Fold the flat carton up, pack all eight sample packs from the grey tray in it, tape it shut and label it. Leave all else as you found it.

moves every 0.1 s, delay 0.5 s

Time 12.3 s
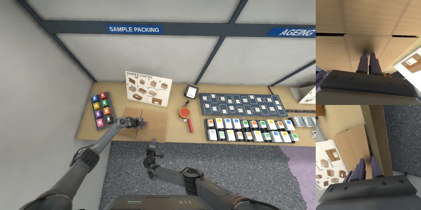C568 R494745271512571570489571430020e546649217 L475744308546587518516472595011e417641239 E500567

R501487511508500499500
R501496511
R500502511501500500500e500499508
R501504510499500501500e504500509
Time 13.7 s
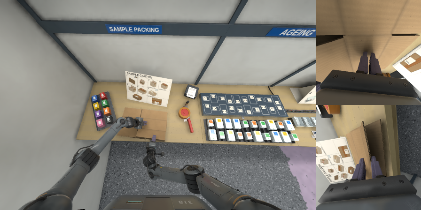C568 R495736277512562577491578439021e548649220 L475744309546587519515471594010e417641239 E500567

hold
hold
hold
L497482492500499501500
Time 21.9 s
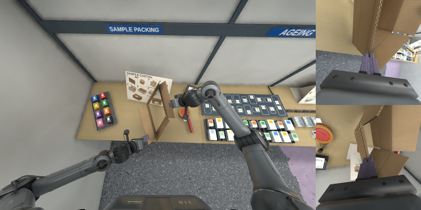C568 R522661321465591522410473466002e603613267 L484684271557571542579438497003e373616215 E500567

R511517480492505500500e509496497 L490498523492504504500
R510517481494504502500e515497493 L495497521494504506500
R508516484495504504500e516497492 L499497515496504507500
R506515488496504507500e518500489 L500498511497504507500
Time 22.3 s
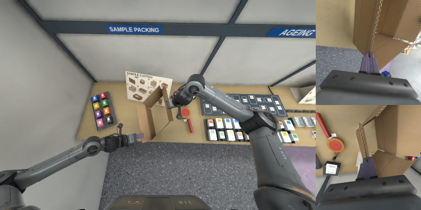C568 R524667316482598509404484479002e600599277 L474684277565572524574433503002e369609223 E500567

R505516491497504510500e522506483 L499500508498504507500
R503517493498504513500e523515476 L496502506499504508500
R500519494498504517500e523520470 L493505505499504508500
R500518496498504516540 L493505505499503507540
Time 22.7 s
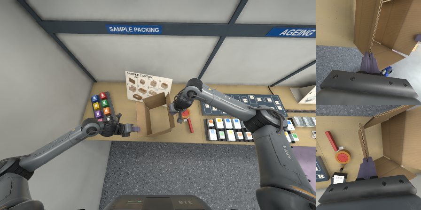C568 R528674307482598499402482488002e605597275 L470683286560580509580440507002e374610235 E500567

R501509499499502509540 L497503503500502503540
R500502501500501502540 L500500501501501500540
R499502500500501500540 L500500500501500500540
R500501500500500500540 L499500500500500500540
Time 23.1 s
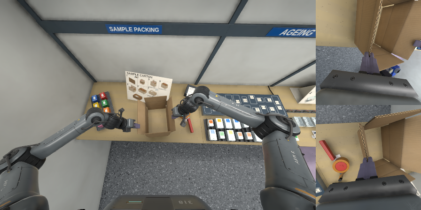C568 R530681303465594497406465495002e615602265 L469683289549587503587451504002e378611243 E500567

R501500500500500500540 L500500500500500499540
R500499500500500500538 L500500501500500500540
L500500500500500500538
hold
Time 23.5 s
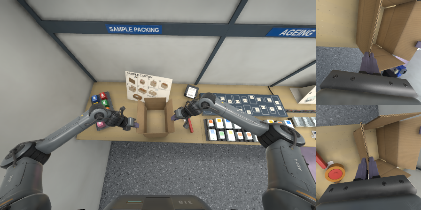C568 R529685303455589496411455498024e617605262 L468684290545589501589455502016e380612245 E500567

hold
hold
hold
hold
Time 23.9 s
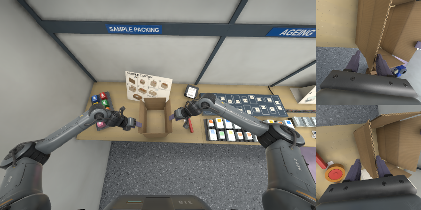C568 R530685303455589496411455498060e618605262 L468685290545589501589455502061e380612245 E500567

hold
R500481500 L500478500
R498463499501499500489 L501458502499498500500
R493463493505495497500 L506459513495490500500e502487517
R485473482509489495474 L513472522491481500504e510487527
R479484474514484493500 L517485529487475501500e516488533
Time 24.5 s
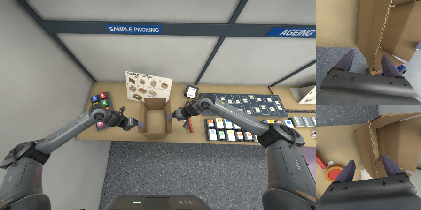C568 R530685303455589496411455498080e618604262 L468685290545589501589455502080e380612245 E500567

R475492470517482492466 L518495534485471500506e523495532
R473497467518480491500 L520500535485469500500e525496530
R472499467519479491479e471504520 L520500535485469500500e527496529
R471499467519479491500e463495528 L519499537486469501500e529499526
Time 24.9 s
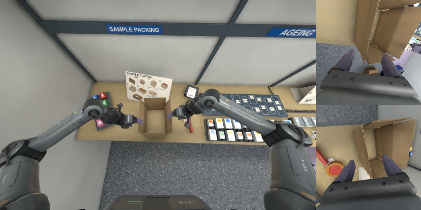C568 R527672300458591499410458491079e619600263 L470670294545589501588455514080e380606252 E500567

R471500467519480491485e451484536 L519500536486469501505e531498525
R472503469517481492500e439481537 L519500535485469500500e532496523
R474506472516482492492e431482531 L519500535485469500500e533494523
R479512479513486493500e435485522 L520501535486470501500e535494521
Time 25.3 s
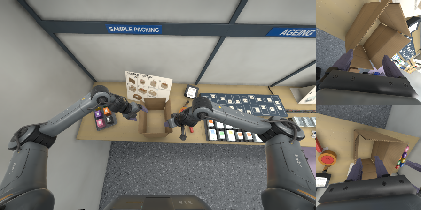C568 R516668286468594512413476456031e610601270 L478668308544590501572464560086e391603265 E500567

R483518485509490495500e447489512 L519504533487472501503e536496518
R490524494505495497500e473501503 L513517522491480500500e526503510
R494526499e496511498 L506528510496489500500
R496527501e507514496 L502533501498496500500
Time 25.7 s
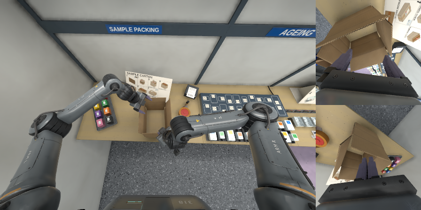C568 R504669272473592530430503429000e584594285 L487668325543590501535483592091e405602276 E500567

R497525502e506510497 L501530499500499500500
R498515502e504506498 L499519499
hold
hold
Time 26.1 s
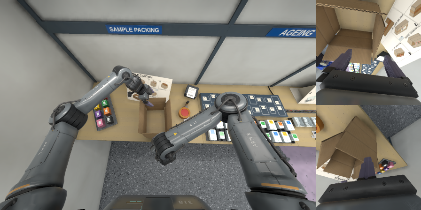C568 R497678268475589538440516422000e570594287 L493673336542591501500499600094e418603281 E500567

hold
R500500510 L501500491
R500500519 L502500483
R500500522500500501500 L501501480500500501500
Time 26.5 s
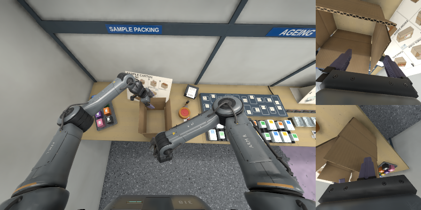C568 R496687268475589537440516422000e571597286 L494683336542591501498500600094e420606280 E500567

R500501520e508488503 L500502479500500502500
R500504520 L500505479500501503500
R499507521 L501507480499501504500
R500511522 L501509479499500505500
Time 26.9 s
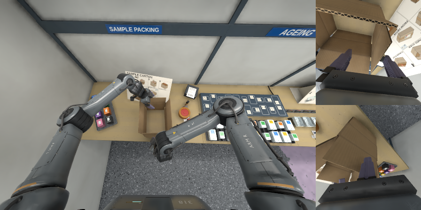C568 R496686271475589538440516422000e573595287 L494683333542591501498500600094e417607278 E500567

R500514521 L501512480499500506500
R500517519 L500514481499500507500
R500519516e497504499 L500515482499500507500
R500519511e495505499 L500517482498501507500
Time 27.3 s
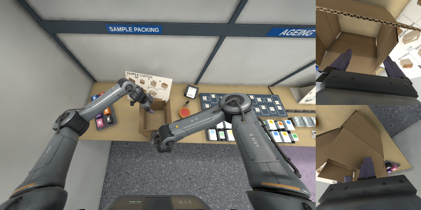C568 R496688280474589537440515421000e576592287 L494684325539592502498499600094e414610275 E500567

R501517508 L501519483498501507500
R501512505 L501519485499500506500
R501509501 L500519487499500505500
L500519490499500504500
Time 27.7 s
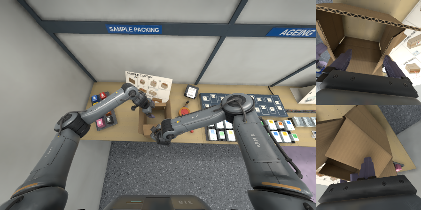C568 R496694288474589537440515421000e577593287 L494689318530595502498499600094e415612274 E500567

R500503500 L500517494499500503500
L500511496
hold
hold
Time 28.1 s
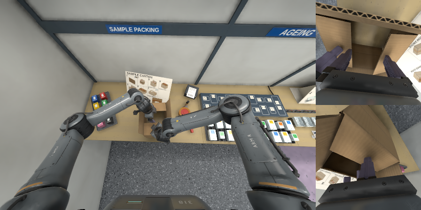C568 R496700291474589537440515422000e576595286 L494696311521598501498499600094e419615274 E500567

R504473498e507486503
R507444496e515470507
R510434497500498500500e519462507
R513440500500496500500e522461504
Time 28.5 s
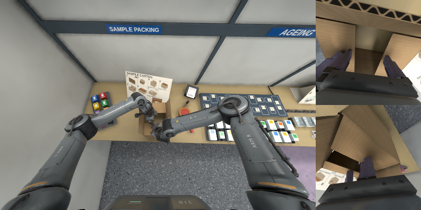C568 R496700291474589537440515422000e576595286 L494702310518598501498499600094e420616273 E500567

R523462512500490502500e542464494
R531483524500482505500e562471481
R537493532501477507500e570481471
R541496538502474508500e563488466
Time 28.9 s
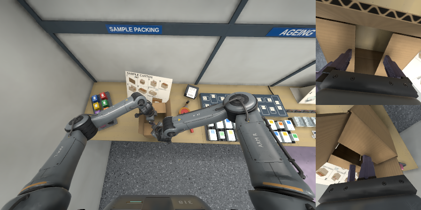C568 R498685290473589537440515421000e582584288 L494702309517598501498500600094e421616273 E500567

R544499540501472509500e550495467
R546501541501472509500
R538510535501477507500
R522525525501486504500
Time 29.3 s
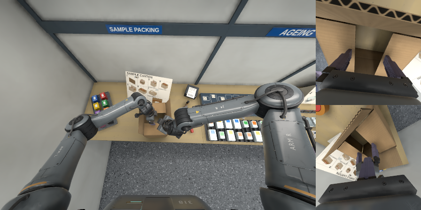C568 R509671297462587531456513411000e605572282 L494702309517598501498500600094e421616273 E500567

R504530514501494502500e491526504
R491518505
R481504500
R475497500
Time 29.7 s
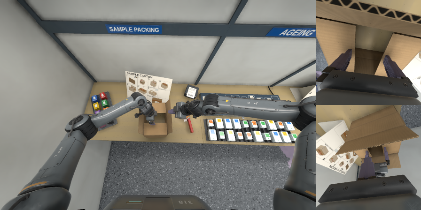C568 R528671315443581514493512401000e619571272 L494702309517598501498500600094e421616273 E500567

R472498498
R471501498
R471505499e479505513
R472508499
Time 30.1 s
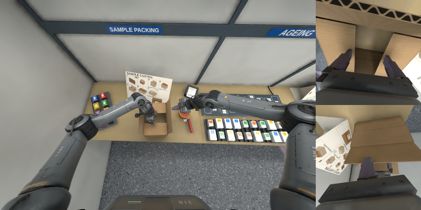C568 R528680320439579509502513401000e615579274 L495702309518598501498500600094e421616273 E500567

R474512499
R475516499
R480520499
R488525499
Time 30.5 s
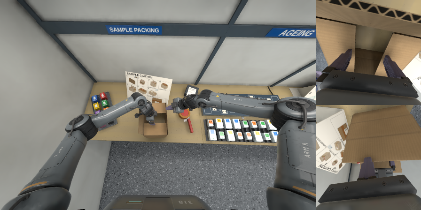C568 R516680320439579509502513401000e608580279 L494702309517599500498500600094e421616273 E500567

R496527499 L500491499
R499526499 L501467497e492481511
R500525499 L500448496e487461521
R500523499 L500440497e488448525
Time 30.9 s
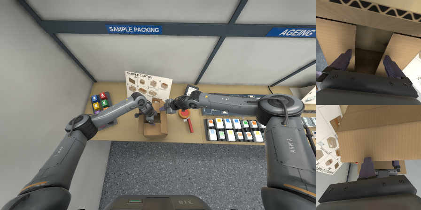C568 R505684320439579509502513401000e599586282 L494702309517599500498500600094e421616273 E500567

R501518499 L492448493500500496500e476450515
L477461488499500488500e447469490
L462476483499500481500e426490463
L455488481500500476500
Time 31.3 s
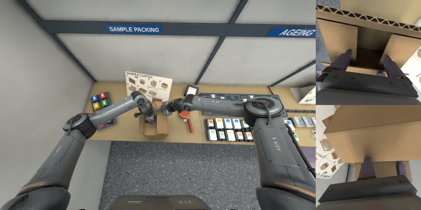C568 R502694320439579509502513401000e594592282 L495692308518598501498500600094e417607278 E500567

L453496481500500474500
L452501482500501474500
L461509486501501479500
L478524492501500488500
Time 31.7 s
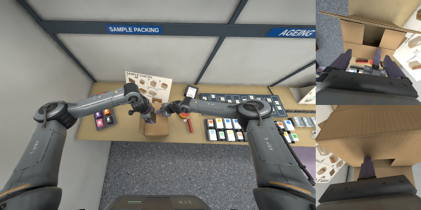C568 R501699320439579509502513401000e593595282 L488672305529596501498500600094e396594274 E500567

L497528498
L510516500500500498500
R503504499 L518503501
L524498500
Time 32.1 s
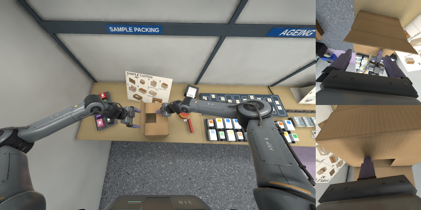C568 R501699320439579509502513401000e593595282 L467671297561579501498500600094e371593247 E500567

L528498500500500503500e512505517
L527500500500500509500
L526505500499500513500
L527509500499500514500
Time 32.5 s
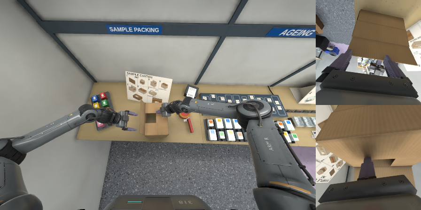C568 R501699320439579509502513401000e593595282 L467680295567574501499500600094e373597247 E500567

L525514499500500515500
L523518499500500516500
L520521499499500517500
L518524499499500518500
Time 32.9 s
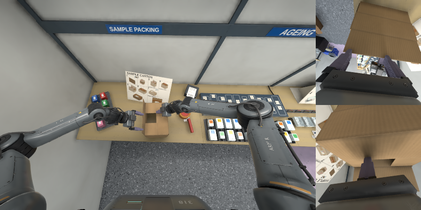C568 R501699320439579509502513401000e593595282 L479678296561580501498500600094e380600256 E500567

L516526498499500518500e552504527
L512527498500500517500e552500524
L509526498500500516500
L505525498499500516500
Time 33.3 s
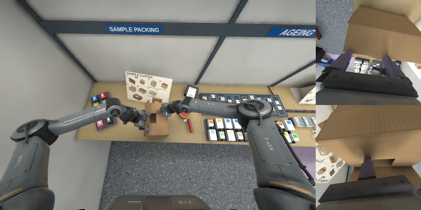C568 R501699320439579509502513401000e593595282 L490683296542591501498500600094e397603270 E500567

L503521499499501513500
L502515499500501509500
L500510499500500505500
L500508499
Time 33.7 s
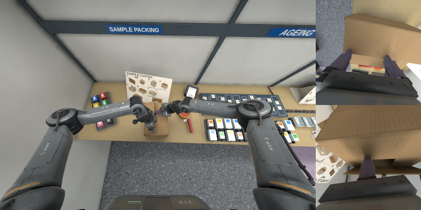C568 R501699320439579509502513401000e593595282 L497693296517598501498500600094e419604280 E500567

L499506499
hold
hold
R514485497500499499500
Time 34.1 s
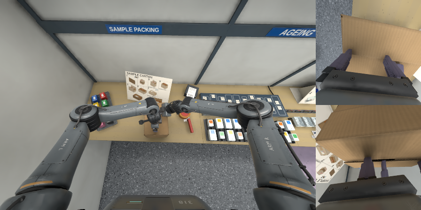C568 R501699320439579509502513401000e593595282 L499700296501600500498500600094e432606282 E500567

R526469495502496497511e526469499
R533473494508489492500e521465501
R535489491512483487521
R536500489514480485500e513484497
R535504490515478484531e515495493
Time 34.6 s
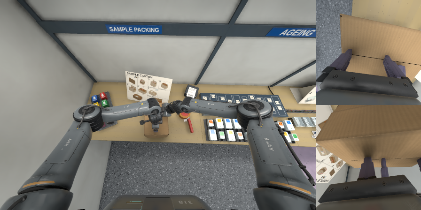C568 R502698320439579509502513401000e595593282 L499701296500600500498500600094e432606282 E500567

R534506490515478484500e512497494
R533506491516478484511e513497493
R534506492516478484500e514501491
R535510491515478484507e517505488
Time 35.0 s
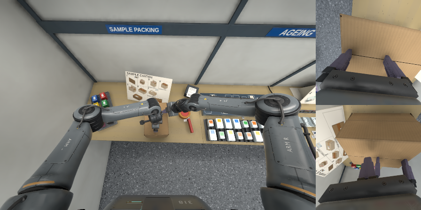C568 R517690317449586510523525406008e604581281 L499701296500600500498500600094e432606282 E500567

R536515491515478484500e518511485
R537522491515479484500e519516482
R538529491515480485500e519522478
R538534491514480486500e518525476
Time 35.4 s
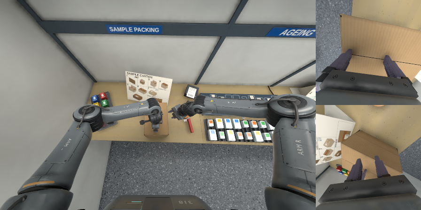C568 R532692313467593518559535428040e610580278 L499701296500600500498500600094e432606282 E500567

R536538491513482487500e516528474
R534539492512483488503e513531472
R534539491512484489500e509529474
R533538493512485489500e505528476
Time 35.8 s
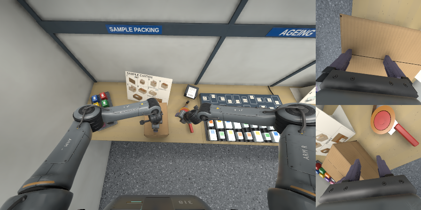C568 R548700309481593531586530460047e618587270 L499701296500600500498500600094e432606282 E500567

R532539493512484489500e500530477
R529536493511485490500e497528480
R518521495507491494500e497517488
hold
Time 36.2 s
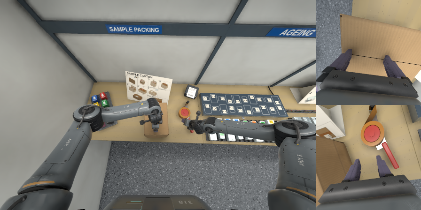C568 R563716305489589544598517490047e624599258 L499701296500600500498500600094e432606282 E500567

R500500501
hold
hold
hold
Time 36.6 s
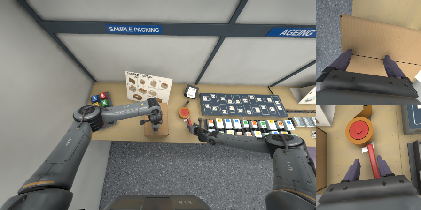C568 R577732302492583555599500514050e623610250 L499701296500600500498500600094e432606282 E500567

R499514509
R497527518501500500496
R495529520
R498525516500500500492
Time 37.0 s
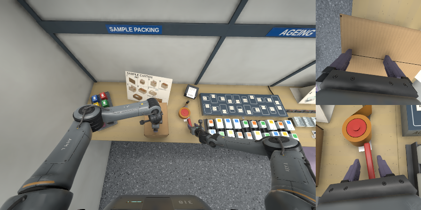C568 R577733302492582556599500514050e623610250 L499701296500600500498500600094e432606282 E500567

R499517512
R499509506500500500460
R500504502500500500460
R500502500500500500472
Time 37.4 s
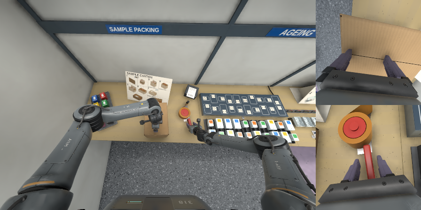C568 R576742308491582557599500515050e615617253 L499701296500600500498500600094e432606282 E500567

R500501499
R500498499
R500480499
R500458500
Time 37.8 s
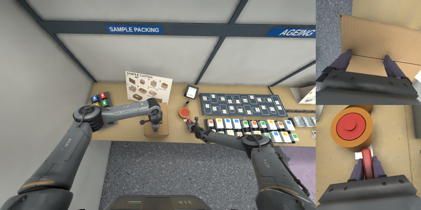C568 R576747312491582557599500514026e610621253 L499701296500600500498500600094e432606282 E500567

R500445505500501502500
R497444505498503504500e530462500
R491446509494507507500
R485449514490511511500
R481455518488514514500
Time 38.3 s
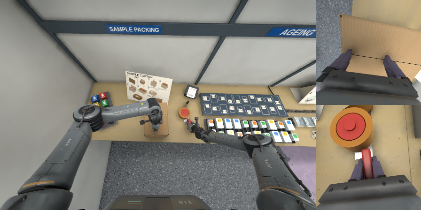C568 R575741311492582556599500515026e617615254 L499701296500600500498500600094e432606282 E500567

R479461519487515516500
R478464519486515516500
R478464520486515516500
R478464520486516516500e492488515
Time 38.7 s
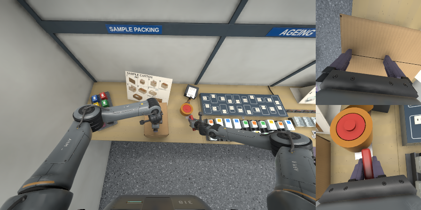C568 R573718314490586550599508507026e627600254 L499701296500600500498500600094e432606282 E500567

R478465519486516516500e491489515
R478464520486515516500
R478465520486515516500
R478464520486516515500
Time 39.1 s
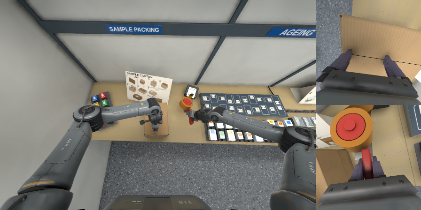C568 R564702321479592532594528480026e626594259 L499701296500600500498500600094e432606282 E500567

R478465520486516515500
R479465520487515515500
R479465520487515515500
R478464520486516515500
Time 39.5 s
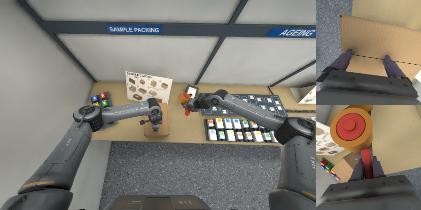C568 R555688330463591516577540450026e621591266 L499702296500600500498500600094e432606282 E500567

R478464520486515515500
R479465521486515515500
R478466521486515515500
R471472519487514514500
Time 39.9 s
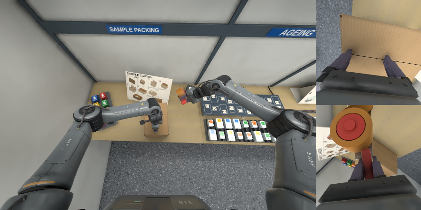C568 R545672338445583506552540425026e615590272 L499702296500600500498500600094e432606282 E500567

R465480516488513512500
R460493511492509509500
R459505506496505506500
R459513502498503503500
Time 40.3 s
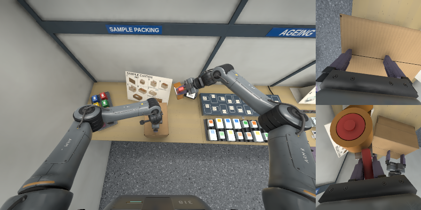C568 R535657347428570503524528407026e608590276 L499702296500600500498500600094e432606282 E500567

R461516499
R463518498
R466517498
R479510499
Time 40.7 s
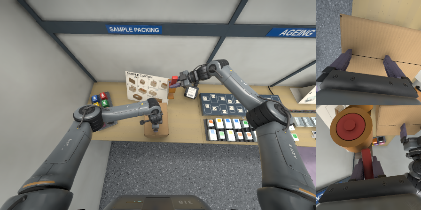C568 R519651353419558505505515401026e598595280 L499702296500600500498500600094e432606282 E500567

R494503500
hold
hold
R492507495
